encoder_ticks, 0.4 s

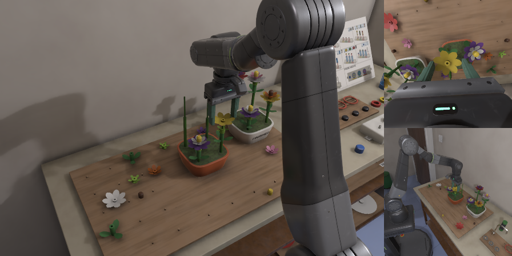R joints -13 34 77 0 68 -4, 581 55 218, 0 0 -100, -30 95 0, 68. Torso joints 456. Base. Camera -200 301 794, 78 -15 -60, -19 -98 0
1897,2438,2925,2046,2827,1999,68,456,0,0,2048

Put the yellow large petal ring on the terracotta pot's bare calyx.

1898,2454,2941,2048,2794,1997,66,456,0,0,2048
